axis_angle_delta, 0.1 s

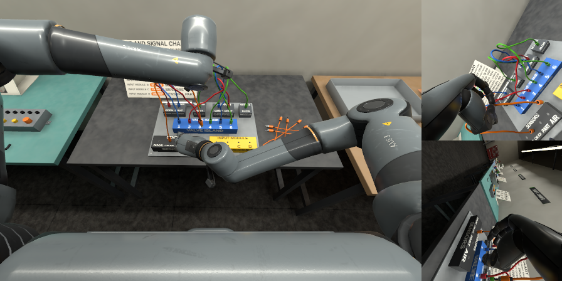R 447 79 170, 62 0 -79, 21 96 16, 29, tips 16 24 124, 26 69 125, 6 70 124, -15 71 121. L 572 74 345, -4 40 -92, -99 11 9, 0, tips 18 -38 108, 24 -52 109, 6 -45 63, -14 -43 56. Base. Head 0 57. Camera 120 -1 714, 54 0 -84, 0 -100 0

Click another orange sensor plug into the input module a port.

right position: 0.5 -3.5 0.9; rotation: -0.74 -0.37 -0.56 2.7; gripper: 3.0; thumb: 0.0 0.0 0.0; index: 0.0 -0.1 0.0; middle: 0.0 0.0 0.0; ring: 0.0 0.0 0.0
left position: 0.3 -2.8 -2.1; rotation: 0.11 0.17 -0.98 8.7; gripper: 0.1; thumb: 0.0 -0.6 -0.3; index: -0.1 0.5 -0.3; middle: 0.0 0.0 0.0; ring: 0.0 0.0 0.0
